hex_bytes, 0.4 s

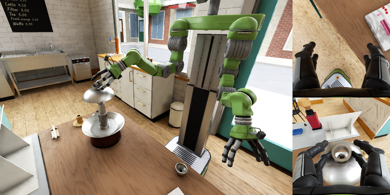R -263 264 670, -77 50 -40, -46 0 89, 63, tips 18 -40 147, 18 39 147, -18 34 150, -18 -33 150. L 407 474 364, 2 87 -50, -100 0 -4, 126, tips 18 74 147, 18 -74 147, -18 -74 147, -18 74 147. Base. Camera 642, 0 46 89, 100 -1 0

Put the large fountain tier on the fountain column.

7527F483E7F08187E67E5800800800800800800800800800800800800800800800800800800000800800800800800800800800800800800800800800800
